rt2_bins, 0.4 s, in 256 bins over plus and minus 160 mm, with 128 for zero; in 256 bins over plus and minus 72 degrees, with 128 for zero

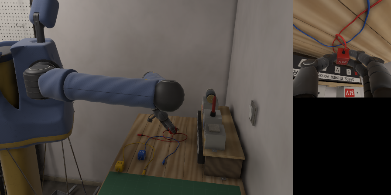R 727 -84 73, 54 8 -83, -11 99 3, 27, tips 0 -24 175, 15 27 177, -15 25 178. Base. Camera 276 -1397 764, 21 92 -34, 98 -22 1

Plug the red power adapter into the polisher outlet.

0 152 103 126 129 128 90 234 128 128 128 128 128 128 128 128 128 128 128 128
